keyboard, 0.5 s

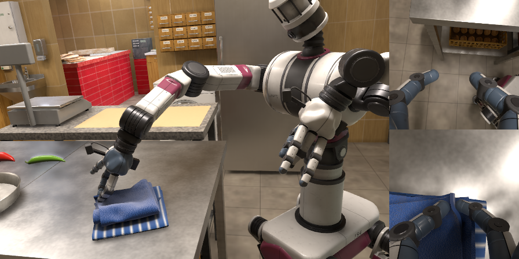R -299 436 776, -53 84 -12, -34 -8 94, 6, tips 0 -15 145, 23 103 129, 0 9 147, -23 101 130. L 179 296 630, -56 82 11, 20 0 98, 39, tips 0 29 145, 23 -103 129, 0 -28 147, -23 -102 129. Camera 446, -3 32 95, 100 8 0

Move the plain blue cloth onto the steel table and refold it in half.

R> d2 f1 s5 x6 thumb 0 7 0 middle 0 -7 0 L> x1
